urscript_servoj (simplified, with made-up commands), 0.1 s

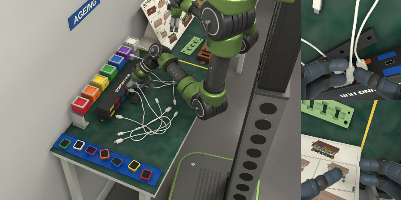R joints 21 -16 126 -32 -85 -123, 357 -386 157, 8 1 -100, -15 99 0, 22, tips 0 -20 130, 12 19 131, -12 19 130. L joints -44 -3 97 -42 -81 -78, 440 -25 67, 25 -21 -95, 65 76 1, 7, tips 0 12 129, 12 -12 131, -12 -13 130. Torso joints 777. Base. Camera 36 1174 1292, 19 -67 -72, -96 -27 0
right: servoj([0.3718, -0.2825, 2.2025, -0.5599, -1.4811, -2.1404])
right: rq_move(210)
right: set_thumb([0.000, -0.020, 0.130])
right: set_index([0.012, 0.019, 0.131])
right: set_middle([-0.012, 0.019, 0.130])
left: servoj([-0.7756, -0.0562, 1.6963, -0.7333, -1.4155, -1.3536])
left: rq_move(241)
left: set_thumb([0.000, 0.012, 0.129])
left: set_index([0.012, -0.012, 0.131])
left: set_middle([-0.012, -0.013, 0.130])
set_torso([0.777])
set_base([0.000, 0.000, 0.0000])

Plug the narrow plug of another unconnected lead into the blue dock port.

right: set_thumb([0.000, -0.021, 0.129])
right: set_index([0.012, 0.020, 0.131])
left: servoj([-0.7659, -0.0223, 1.6757, -0.7212, -1.4048, -1.3727])
left: rq_move(255)
left: set_thumb([0.000, 0.008, 0.127])
left: set_index([0.012, -0.008, 0.129])
left: set_middle([-0.012, -0.010, 0.129])
set_base([0.000, 0.000, -0.0002])
